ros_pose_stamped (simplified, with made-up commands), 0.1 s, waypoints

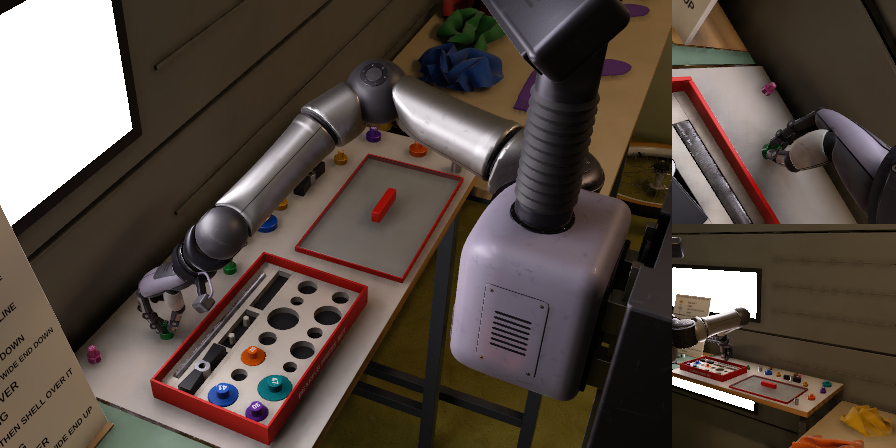R 547 70 26, 0 0 -100, 96 27 0, 5, tips 13 29 105, 20 44 105, 5 48 106, -9 34 53. Base. Camera -88 762 914, 36 -70 -61, -89 -46 0
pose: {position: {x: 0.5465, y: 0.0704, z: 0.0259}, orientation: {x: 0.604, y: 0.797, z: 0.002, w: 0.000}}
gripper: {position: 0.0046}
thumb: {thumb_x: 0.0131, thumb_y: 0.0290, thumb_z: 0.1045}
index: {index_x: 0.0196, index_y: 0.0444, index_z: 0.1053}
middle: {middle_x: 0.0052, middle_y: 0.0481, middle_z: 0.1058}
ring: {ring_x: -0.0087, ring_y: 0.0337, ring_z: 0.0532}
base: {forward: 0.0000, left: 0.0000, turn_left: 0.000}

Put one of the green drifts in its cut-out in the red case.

pose: {position: {x: 0.5282, y: 0.0742, z: 0.0643}, orientation: {x: 0.609, y: 0.794, z: 0.001, w: 0.000}}
gripper: {position: 0.0000}
thumb: {thumb_x: 0.0129, thumb_y: 0.0349, thumb_z: 0.1029}
index: {index_x: 0.0201, index_y: 0.0435, index_z: 0.1055}
middle: {middle_x: 0.0052, middle_y: 0.0430, middle_z: 0.1046}
ring: {ring_x: -0.0087, ring_y: 0.0347, ring_z: 0.0507}
base: {forward: 0.0004, left: 0.0007, turn_left: 0.000}
